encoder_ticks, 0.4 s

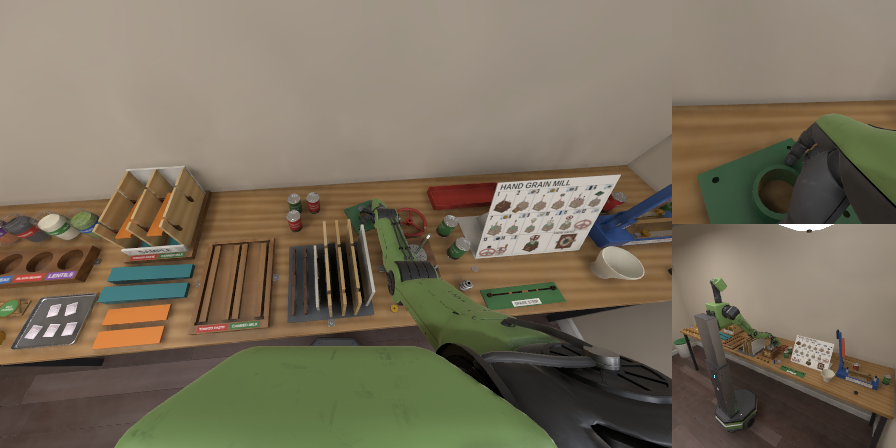R joints 31 -1 38 -25 35, 656 -125 24, 19 36 -91, 89 -45 0, 50, tips 15 2 124, 15 91 125, 6 43 75, -10 40 67. Torso joints 922. Base. Head 0 58. Camera 119 0 803, 53 0 -85, 0 -100 0
2396,2037,2476,1764,2450,50,15,2,124,15,91,125,6,43,75,-10,40,67,922,0,0,2048,2048,2707

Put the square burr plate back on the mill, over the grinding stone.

2395,2037,2478,1763,2450,40,15,8,124,15,84,125,6,43,74,-10,40,66,922,0,0,2048,2048,2707
